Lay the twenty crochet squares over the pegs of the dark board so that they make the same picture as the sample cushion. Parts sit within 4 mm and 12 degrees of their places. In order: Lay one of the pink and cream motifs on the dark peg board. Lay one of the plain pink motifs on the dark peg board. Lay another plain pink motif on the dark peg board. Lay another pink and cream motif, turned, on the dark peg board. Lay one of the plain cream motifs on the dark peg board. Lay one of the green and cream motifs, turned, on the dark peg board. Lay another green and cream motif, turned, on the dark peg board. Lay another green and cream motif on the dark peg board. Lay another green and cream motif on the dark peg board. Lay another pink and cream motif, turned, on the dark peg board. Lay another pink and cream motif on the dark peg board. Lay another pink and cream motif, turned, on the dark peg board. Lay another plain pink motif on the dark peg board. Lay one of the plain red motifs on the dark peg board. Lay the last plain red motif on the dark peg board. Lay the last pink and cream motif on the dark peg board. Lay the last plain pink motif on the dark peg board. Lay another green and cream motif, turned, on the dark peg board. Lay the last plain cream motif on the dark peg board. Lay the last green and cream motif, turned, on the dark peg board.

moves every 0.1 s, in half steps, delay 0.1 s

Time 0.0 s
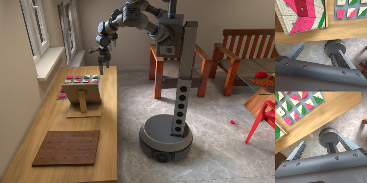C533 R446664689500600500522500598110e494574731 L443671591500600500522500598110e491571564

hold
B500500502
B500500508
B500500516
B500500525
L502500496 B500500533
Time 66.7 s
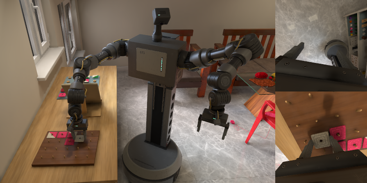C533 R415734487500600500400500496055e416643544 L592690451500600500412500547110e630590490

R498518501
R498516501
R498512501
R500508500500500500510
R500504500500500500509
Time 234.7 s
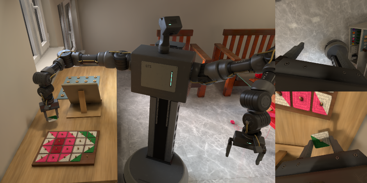C533 R363728524500600500412500452055e382644581 L614690412500600500407500536110e648591456

R585498391499466498500e493480405 Le499498498
R590500395500464500500e499470400 Le498500501
R591498396500462500500e504462394
R593498400500460500500e511460389
R593498404500458500500e520474389
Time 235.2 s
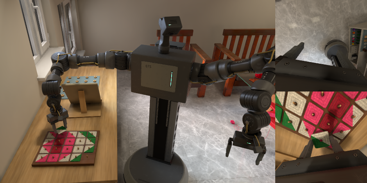C533 R386728497500600500431500427055e381639556 L614690411500600500407500536110e647591456

R597500406500454500500e526484390
R598502408499452498500
R600500407499452498500
R601504409500450500500
R599510413500448500500
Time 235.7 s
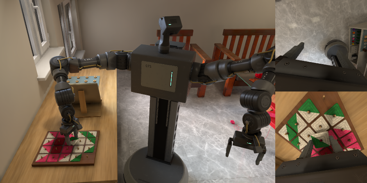C533 R410728474500600500465500406055e388635528 L614690411500600500407500536110e647591455

R592516424500452500500
R579518434499458498500e552502421
R558518452499468498500e544506442
R538516470500478500500e528506461
R519512486500488500500
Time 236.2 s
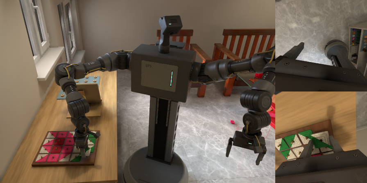C533 R430732457500600500501500400055e402637506 L614691411500600500407500536110e647590455

hold
hold
hold
hold
R498506501
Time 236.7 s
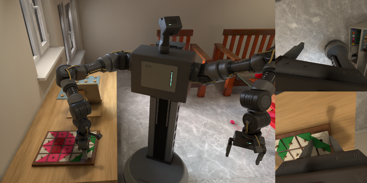C533 R431733456500600500504500400055e404638504 L614690411500600500407500536110e647591456

R498512501
R499516503
R500518500
R500518500
R500516500
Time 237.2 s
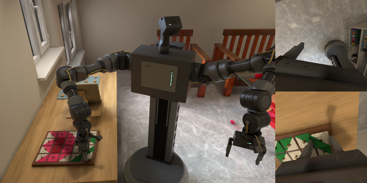C533 R431736456500600500504500400055e404640503 L614690411500600500407500536110e647591456

R500512500
R500508500498500501510
R500504500498502501509
hold
hold
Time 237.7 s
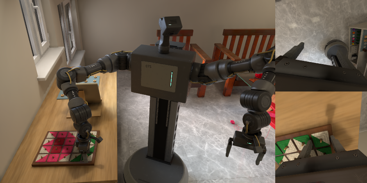C533 R431738456500600500504500400065e404642503 L614690411500600500407500536110e647591456

R500496500502500499503
R500486500
R498472501
R488466507
R476464518498502501540
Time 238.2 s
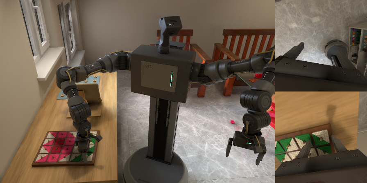C533 R431735456500600500503500400068e404640503 L614690411500600500407500536110e647591456

R454464531500506500540
R433462544500510500528
R416454555500514500500e454462574
R407442563500514500500e454444585
R401432564500514500500e459444589
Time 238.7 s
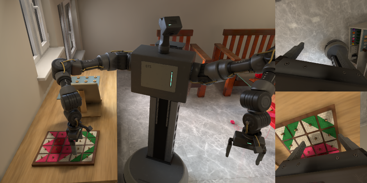C533 R416725466500600500496500400110e395633515 L614690411500600500407500536110e647591456

R402430566500514500500e464454590
R404434565502514499500e473458585
R403434563502516499500e480458581
R411440558500514500500e487464570
R423448550501512502500
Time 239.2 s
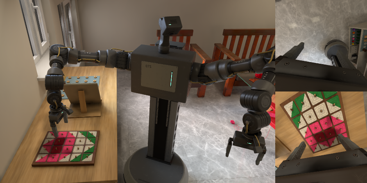C533 R391708482501600500483500401110e387621538 L614690411500600500407500536110e647591456

R442460539501508502500
R461474524501506502500
R481488512
R493496504
hold
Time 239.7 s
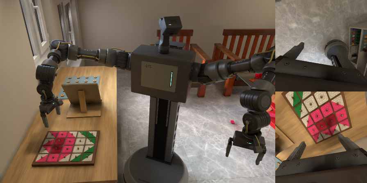C533 R380700489500600500478500402110e385618548 L614690411500600500407500536110e647591456

hold
hold
hold
hold
hold
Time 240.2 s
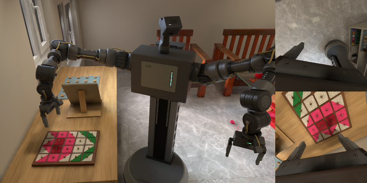C533 R380700489500600500478500402110e385618547 L614690411500600500407500536110e647591456

hold
hold
hold
hold
hold
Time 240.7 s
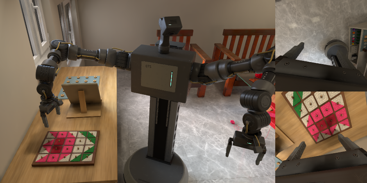C533 R380700489500600500478500402110e385618547 L614690411500600500407500536110e647591456

done
